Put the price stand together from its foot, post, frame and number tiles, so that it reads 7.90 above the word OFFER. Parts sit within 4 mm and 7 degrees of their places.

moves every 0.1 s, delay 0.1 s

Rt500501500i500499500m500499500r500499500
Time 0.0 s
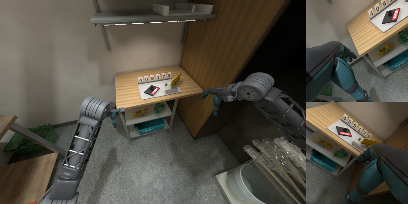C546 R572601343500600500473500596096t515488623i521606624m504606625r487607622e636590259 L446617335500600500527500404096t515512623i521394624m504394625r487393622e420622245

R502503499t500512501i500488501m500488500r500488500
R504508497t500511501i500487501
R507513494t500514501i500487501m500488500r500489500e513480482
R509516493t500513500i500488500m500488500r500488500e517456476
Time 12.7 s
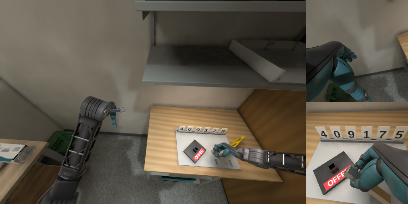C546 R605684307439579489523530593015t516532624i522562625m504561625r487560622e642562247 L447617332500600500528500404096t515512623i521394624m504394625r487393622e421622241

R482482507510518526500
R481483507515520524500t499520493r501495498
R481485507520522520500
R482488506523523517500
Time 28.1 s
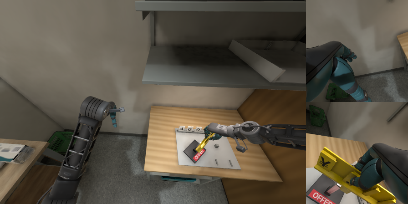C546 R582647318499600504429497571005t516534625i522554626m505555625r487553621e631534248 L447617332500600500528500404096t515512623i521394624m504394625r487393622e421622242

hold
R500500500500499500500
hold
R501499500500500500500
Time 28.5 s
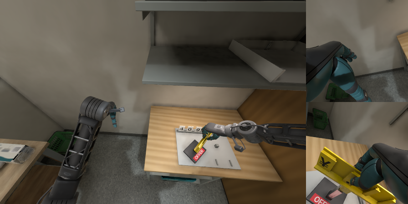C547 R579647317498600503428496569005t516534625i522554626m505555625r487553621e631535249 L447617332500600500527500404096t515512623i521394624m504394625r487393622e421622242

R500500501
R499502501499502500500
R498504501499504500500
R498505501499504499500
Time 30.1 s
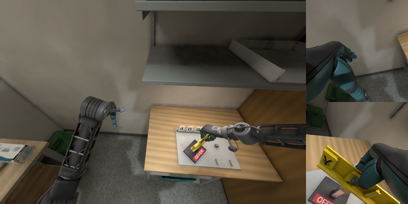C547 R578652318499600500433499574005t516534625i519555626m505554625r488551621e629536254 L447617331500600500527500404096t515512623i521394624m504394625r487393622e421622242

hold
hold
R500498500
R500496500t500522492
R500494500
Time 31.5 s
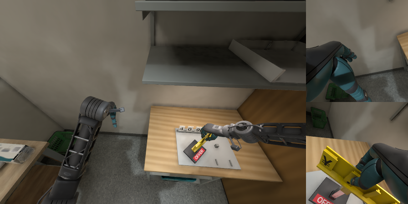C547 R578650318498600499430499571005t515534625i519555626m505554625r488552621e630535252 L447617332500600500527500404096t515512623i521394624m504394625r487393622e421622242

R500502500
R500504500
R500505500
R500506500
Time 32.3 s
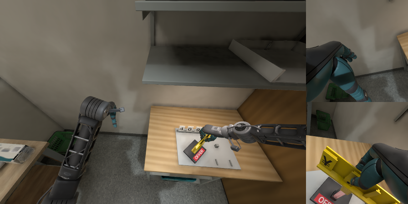C547 R578654318496600498427498569005t515534625i519555626m505554625r488552621e632539253 L447617332500600500528500404096t515512623i521394624m504394625r487393622e421622242

hold
hold
R499502500
R499505500
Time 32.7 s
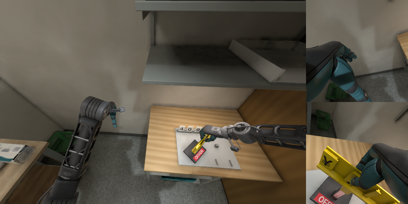C547 R578654318496600499427498569005t514534625i519555626m503554626r488552621e632540253 L447617332500600500527500404096t515512623i521394624m504394625r487393622e421622242

R499509500501500500500
R499511500
R499510500
R500507501500501500500t500517494i501486495m500499499r500498499
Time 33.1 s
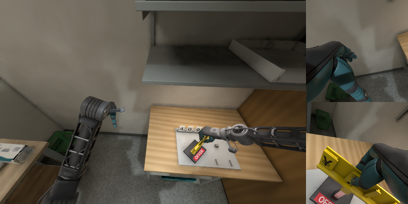C547 R578658318496600499427498568005t514534625i519555626m503554626r488552621e633543254 L447617331500600500528500404096t515512623i521394624m504394625r487393622e421622242

R500503501t500506499i501496499m500499500r500499500
R500501500t500499500i500501500m500501500r500501500
Rt500497500i499503500m500503500r500503500
Rt500495500i499505500m500506500r500505500
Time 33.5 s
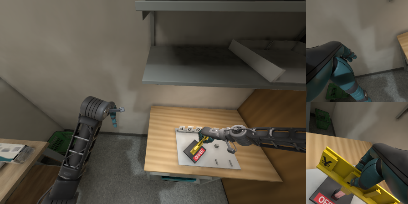C547 R578660318496600499428498569008t514533625i519556626m503555626r487553621e633545255 L447617332500600500527500404096t515512623i521394624m504394625r487393622e421622241

Rt500489499i500515499m500512500r500513500
Rt501493499i501511499r500513500
Rt501498499i502506499
Rm501502500
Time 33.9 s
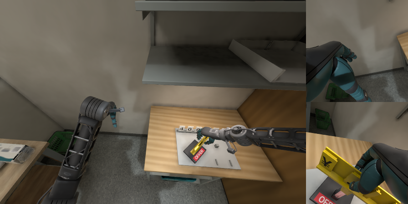C547 R578660318496600499428498569028t515524624i519569625m503567625r487566621e633545255 L447617332500600500527500404096t515512623i521394624m504394625r487393622e421622242

Rt500502500i501499500
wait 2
R500494500
R500486500
R501479501
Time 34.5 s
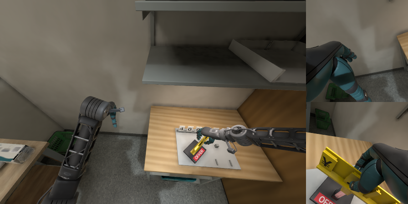C547 R578660318496600499428498569026t515526624i520568625m504567625r487568621e633544255 L447617332500600500527500404096t515512623i521394624m504394625r487393622e421622242

R501476500
R501478500
R501483500
R500490500
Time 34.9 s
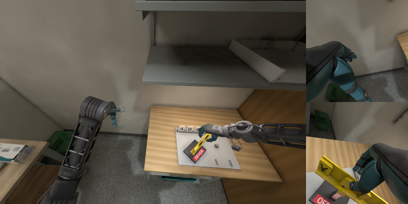C547 R578650318496600500428497569026t515526624i520568625m504567625r487568621e631537251 L447617332500600500527500404096t515512623i521394624m504394625r487393622e421622241

hold
hold
hold
R500500501
R498499503502501501500
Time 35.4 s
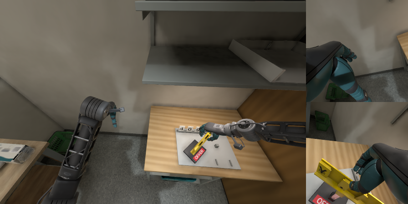C547 R578647318496600499428498569026t515526624i520568625m504567625r487568621e630535250 L447617332500600500527500404096t515512623i521394624m504394625r487393622e421622242

R494496508503502502500
R490493513505504504500
R487489519507506506500
R484486523508508508500
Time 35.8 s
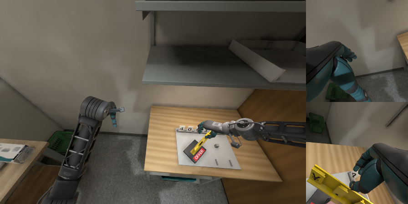C547 R575645322492600505431491572026t515526624i520568625m504567625r487568621e632537250 L447617332500600500527500404096t515512623i521394624m504394625r487393622e421622241

R484483527509511509500
R485479530510513509500e512523496
R486476531509515510500e513527496
R489476530507516510500e513531496
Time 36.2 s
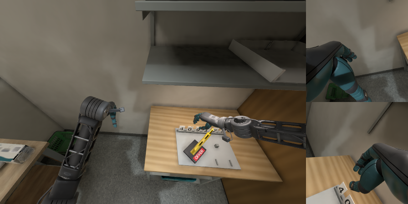C547 R568637334481596520446473580026t515526624i520568625m504567625r487568621e636544249 L447617332500600500527500404096t515512623i521394624m504394625r487393622e421622241

R492476528505517510500e512534496
R494476524502518510500e511538496
R495478519498518510500e510541496
R496482513495516509500e508545496
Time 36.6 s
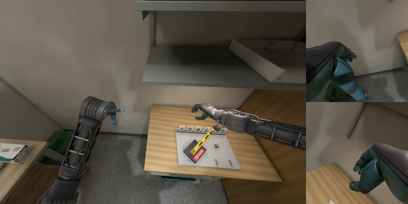C547 R565626346474592530473463589026t515526624i520568625m504567625r487568621e641557247 L447617332500600500527500404096t515512623i521394624m504394625r487393622e421622242

R497488506492512506500e505548498
R498494501492506501500e501551499 Le500500499
R501500498494500495500e498551498
R507508495495496491500e495553495
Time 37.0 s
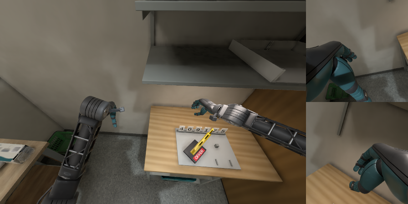C547 R564622348473593524487472595026t515526624i520568625m504567625r487568621e643577246 L447617332500600500527500404096t515512623i521394624m504394625r487393622e421622242

R512511493496494488500e491553494
R515513491496493488500e489549492
R515514489495491489500e487545492
R515516486494490490500e484543492
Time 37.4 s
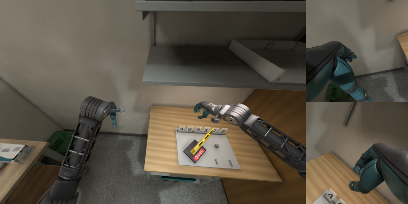C547 R569627344486598516475481595026t515526624i520568625m504567625r487568621e640599244 L447617332500600500527500404096t515512623i521394624m504394625r487393622e421622241

R515516484493490491500e483540491
R514516483493489493500e482536490
R513516482494489494500e482532490
R511516482494489495500e483528491
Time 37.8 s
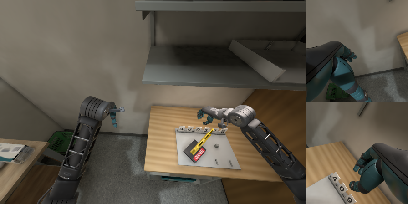C547 R575633338495600506461492592026t515526624i520568625m504567625r487568621e633616240 L447617332500600500527500404096t515512623i521394624m504394625r487393622e421622242

R509514483494490497500e484524492
R508512485495491498500e485520493
R507511487496492498500e487516493
R505509489497493499500e490512495
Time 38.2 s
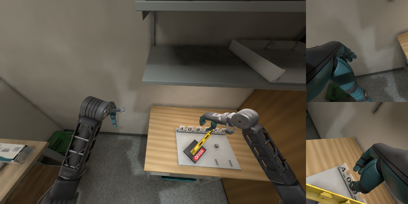C546 R580639330499600498447501585026t515526624i520568625m504567625r487568621e626627236 L447617332500600500527500404096t515512623i521394624m504394625r487393622e421622242

R503506492498495499500e493508497
R502503495498497499500e496505498
R501501498499499500500
hold
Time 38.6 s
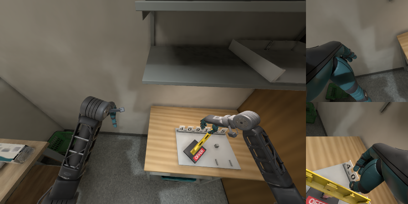C547 R581642326501600495441505580026t515526624i520568625m504567625r487568621e622631234 L447617332500600500527500404096t515512623i521394624m504394625r487393622e421622242

hold
hold
R500503505500502499500i500499500m500499500r500496501
R500507510499504499500t501506499i500496499m500498499
